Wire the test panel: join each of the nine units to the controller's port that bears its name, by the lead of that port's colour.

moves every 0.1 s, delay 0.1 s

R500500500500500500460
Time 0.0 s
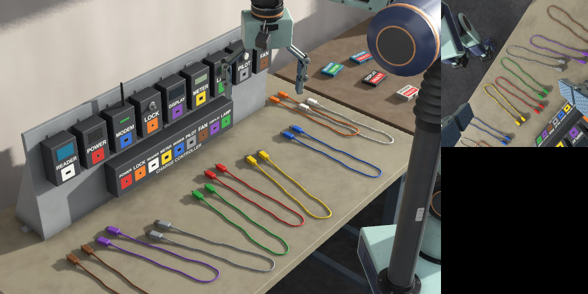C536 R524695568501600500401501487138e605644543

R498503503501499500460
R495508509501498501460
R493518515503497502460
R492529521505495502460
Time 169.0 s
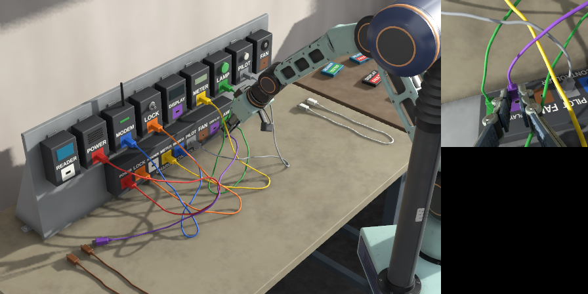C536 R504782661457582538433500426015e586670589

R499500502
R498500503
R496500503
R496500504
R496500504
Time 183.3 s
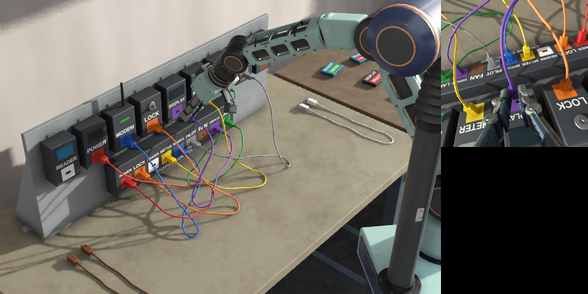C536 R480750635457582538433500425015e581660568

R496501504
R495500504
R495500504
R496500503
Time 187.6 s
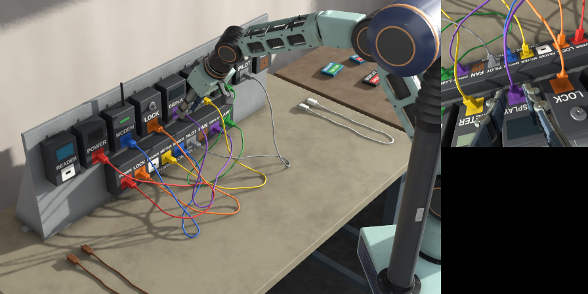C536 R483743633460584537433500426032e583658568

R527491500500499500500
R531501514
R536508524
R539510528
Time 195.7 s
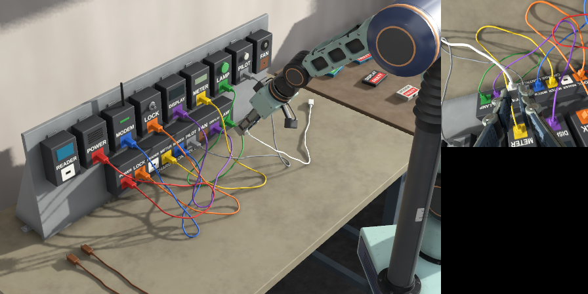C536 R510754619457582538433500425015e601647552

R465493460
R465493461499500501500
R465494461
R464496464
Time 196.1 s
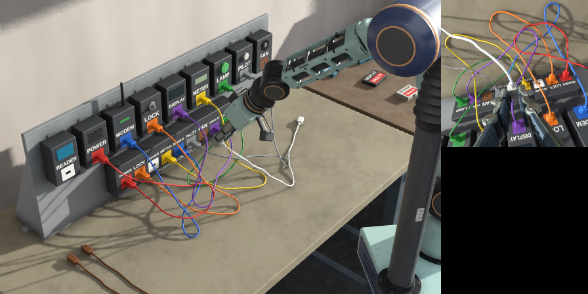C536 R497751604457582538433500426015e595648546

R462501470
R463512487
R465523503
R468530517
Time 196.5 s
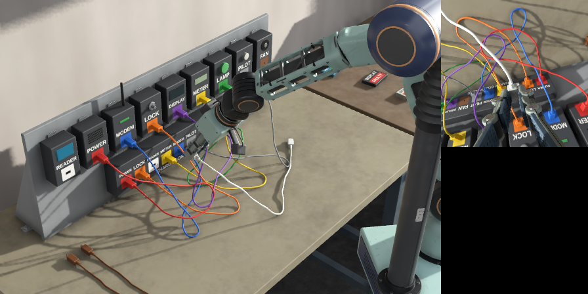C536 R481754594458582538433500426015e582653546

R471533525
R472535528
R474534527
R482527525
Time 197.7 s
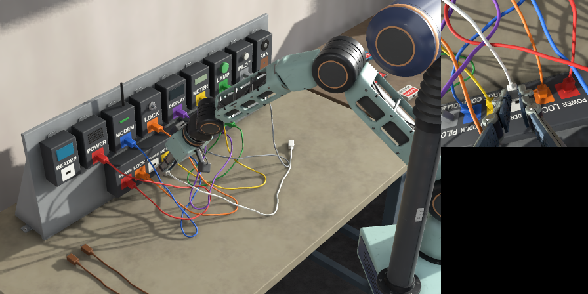C536 R465782617457582538433499425015e560673561

hold
R499500500
R498499501500500499500
R496499502
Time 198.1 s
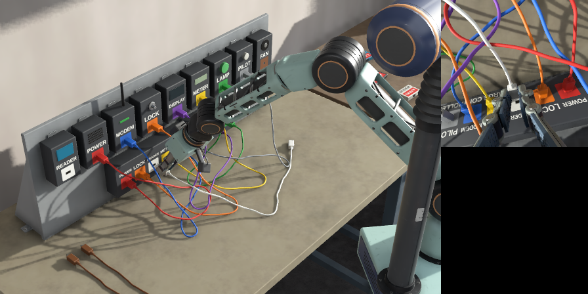C536 R464781618457582538433500425015e560673561

R496499503
R496500504
R496500504
R496500504e499504505
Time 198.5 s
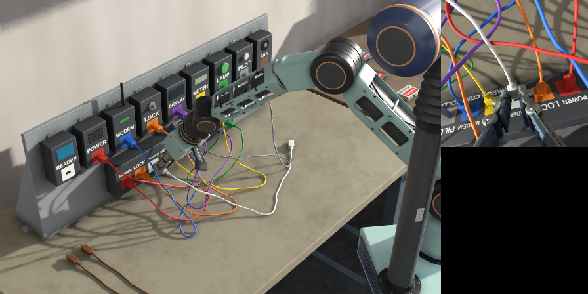C536 R463781619457582538433500425015e559675563

R496500504e498504505
R495500504e498504504
R495499504e498504503
R495499505e498504503
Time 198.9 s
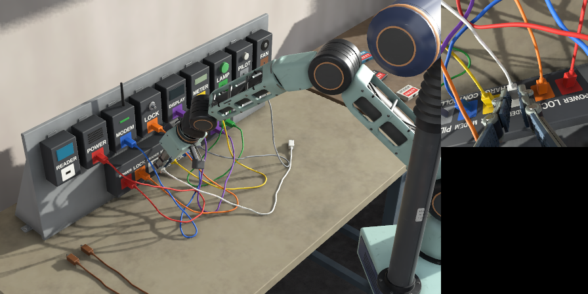C536 R461781620458583538433500426015e559676565

R493499506501500501500e498504504
R493499507
R492499508
R492499508501500501500
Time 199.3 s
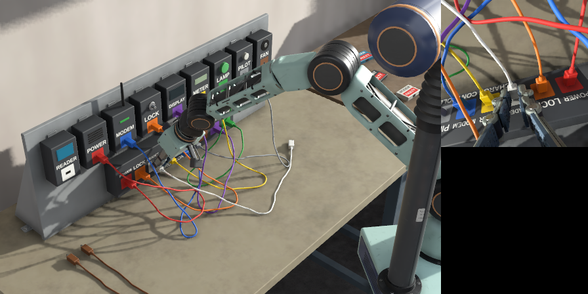C536 R460781621458583538433500426015e558678566

R491499509
R489499511
R488499512
R486499514
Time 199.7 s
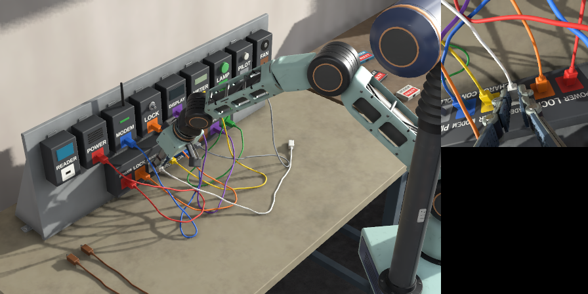C536 R460781621460584537433501426015e558679567

R484500516
R498504502500500500500
hold
hold
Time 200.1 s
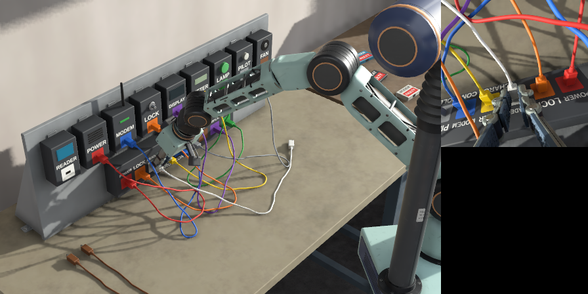C536 R460781621460584537433501426015e558678567

hold
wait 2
R499503501
R501503499
hold
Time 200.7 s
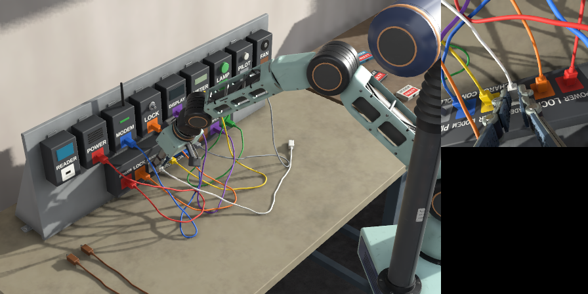C536 R460781621460583537433501426015e558678566

hold
R501503499499500499517
hold
hold
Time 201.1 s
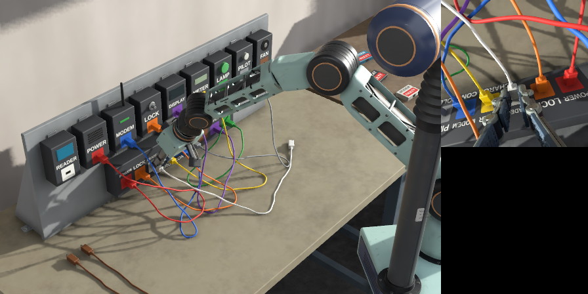C536 R460782621460584537433500426022e558678567

R501500500
R502499499
R505492496
R509483491
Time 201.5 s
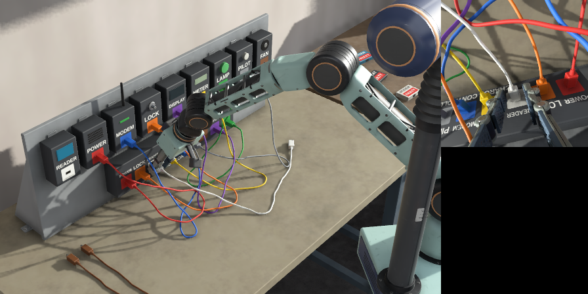C536 R461782620460584537433501426032e559676566

R517474483500502500500
R524469477500505500500
R527466473500506500500
R529465473500506499500
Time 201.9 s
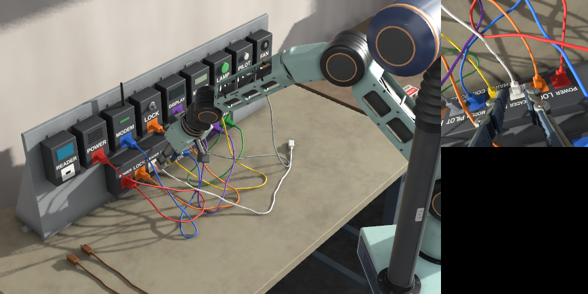C536 R471768611461583539429500430032e568664556

R530466475500506499500
R533468479500507499500
R537478491500510499500
R540491505500512500500
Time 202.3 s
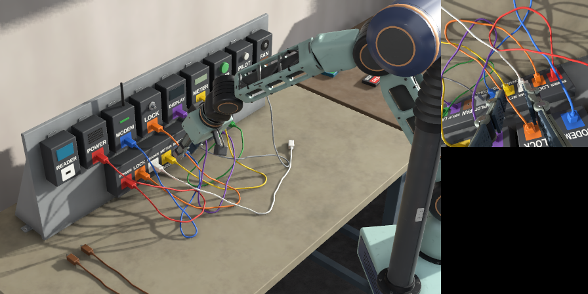C536 R483755603465583543423501436032e582653547

R540504520500512500500
R541511529500512499500
R541515534500512499500
R539515533500512500500
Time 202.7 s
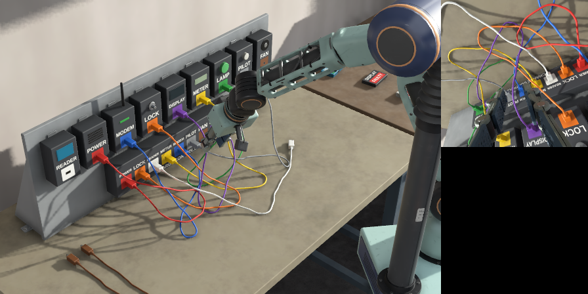C536 R503758615475583549412501453032e586651547

R540515533500512500500
R540515533500512500500
R540515533500512500500
R540514532500512500500
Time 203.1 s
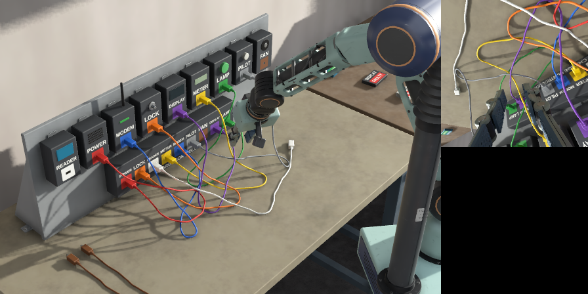C536 R520765629484583553405500470032e586652550

R540514532500512500500
R540515532501512500500
R539515533501512499500
R537516533500512499500
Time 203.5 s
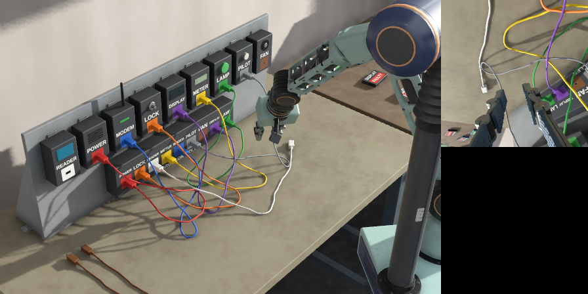C536 R536771642492583555401500486032e583654555

R533520535500512500500
R528524537501511500500
R518527537501508500500
R510528535501506500500
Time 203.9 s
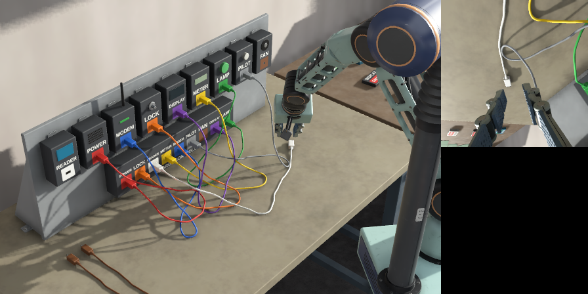C536 R550782660503583556400501504032e576662565

R505523527500504500500
R502515517500502500500
R500506507
R499502502
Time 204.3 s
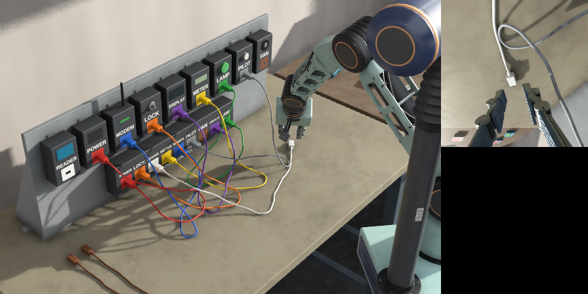C536 R551789668505583556400501508032e572668573

hold
hold
R502505501501499501500
R503512503502498501500
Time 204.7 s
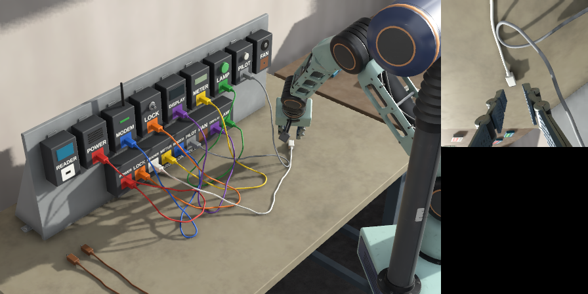C536 R551789669505583556400500508032e571669573

R503516504501498500500
R503517504
R502515504501499500500
R501512502
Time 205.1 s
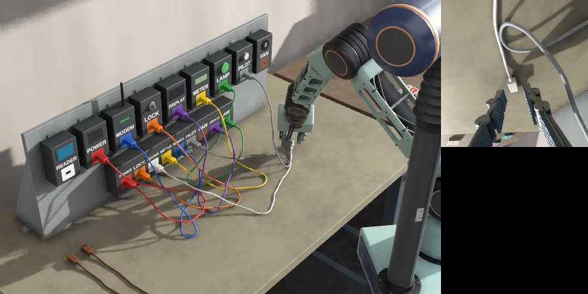C536 R552796671503582557400500506032e566674574

R500506500
hold
hold
R500500500499500500468
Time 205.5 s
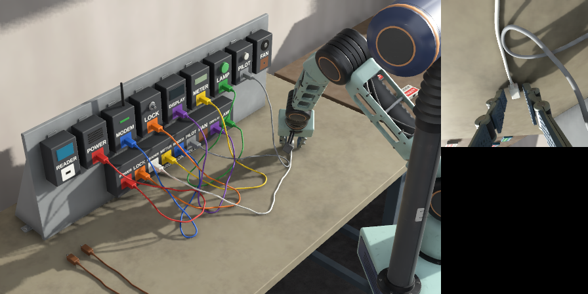C536 R552798671503581558400500505032e565675574

hold
R500500501500500500500
hold
hold
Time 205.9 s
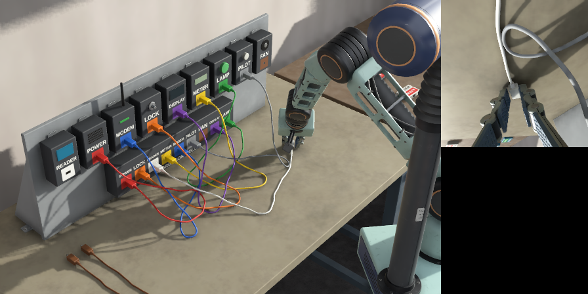C536 R552798671503582557400500505015e566675575

hold
hold
hold
hold
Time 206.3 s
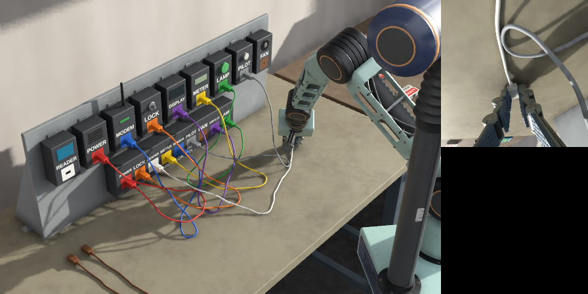C536 R552798671503582557400500505015e565675575

hold
R500491496
R500480491
R499469482500499500500
R498464474500498500500
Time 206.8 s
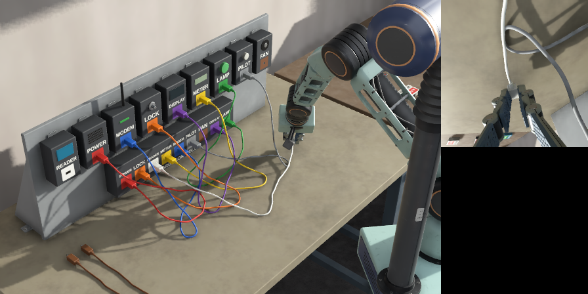C536 R552788665502582558400499504015e569669570

R495464467500497500500
R491467463500496499500e524472470
R481471462500494499500e524476473
R472475464499492500500e520482476
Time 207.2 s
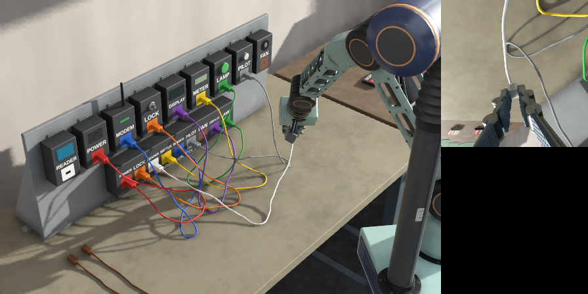C536 R546774649497581558400499496015e579656556

R466478466499491500500e516487480
R463480467500491500500e513490484
R463481468500491500500e511492486
R463481469500491500500
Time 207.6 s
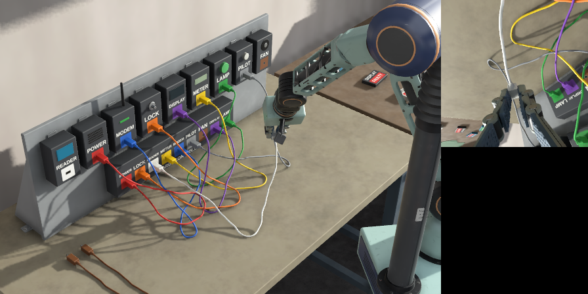C536 R533766636490582557401500484015e586652548

R462480468500491500500
R462480468500491500500
R463481469499491500500
R462481468499491500500
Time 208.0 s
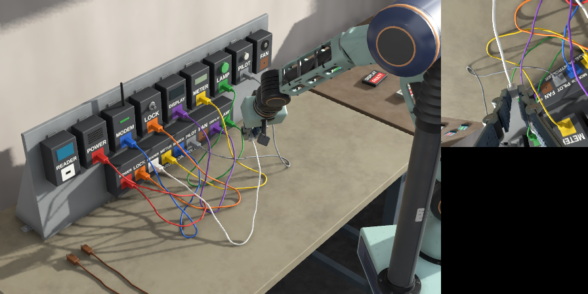C536 R516758622483582555405500470015e589650544

R463481468500491500500
R462481467500491500500
R463481468500491500500
R463481469500491500500
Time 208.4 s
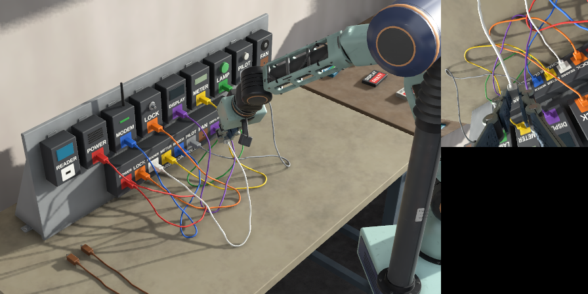C536 R498748606475582552410500456015e588650542

R463481469500491500500
R462480468500491501500
R463480468500491501500
R463481468500491500500
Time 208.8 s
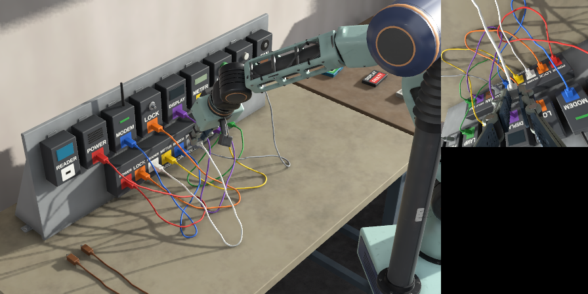C536 R482739591468582548417500444015e585651540

R463481468500491500500
R463481469500491501500
R463480468500491501500
R463480468500491500500
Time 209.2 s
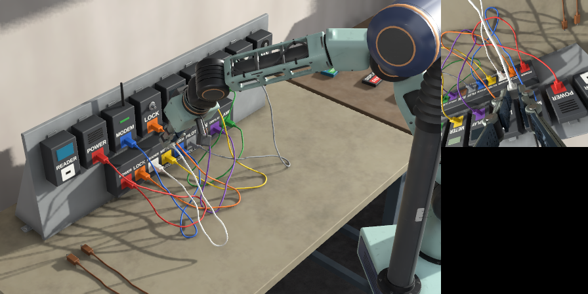C536 R468732579463582544424500435015e579654538

R464481469500492500500
R467483473500492501500
R475487479500494501500
R484492486500496501500
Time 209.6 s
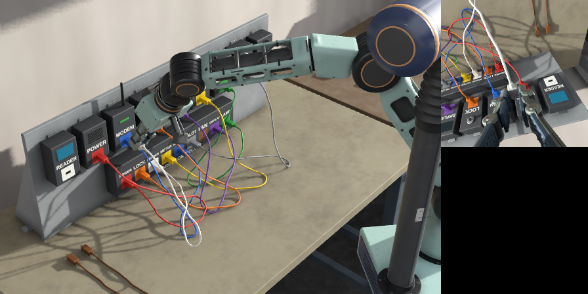C536 R454725567459582539431500427015e571659537

R492496493
R498498498500499500500
hold
hold
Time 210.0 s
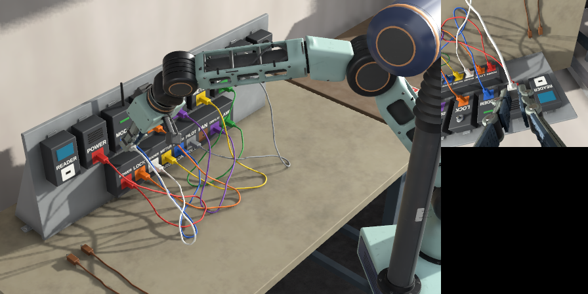C536 R452723565457582538433500426015e570660537

hold
B497502500
B491509500
B484518500
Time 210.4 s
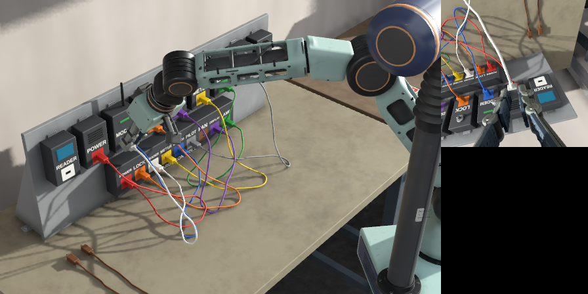C536 R450723562457582538433500426015e569660535

B479524500
B477527500
B480524500
R500500501 B486517500
